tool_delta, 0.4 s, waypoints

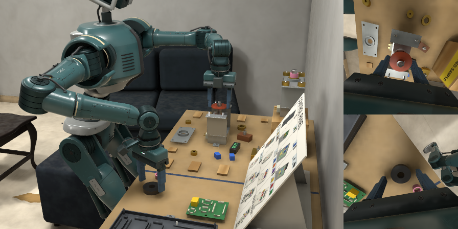R -76 620 1025, 1 100 0, -69 1 73, 79. L 163 501 1367, 0 100 1, 95 1 -30, 56. Base. Camera 649, -1 37 93, 100 3 0

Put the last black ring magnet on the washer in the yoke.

R500501509500501500493 L500500510500500500490 B500500500
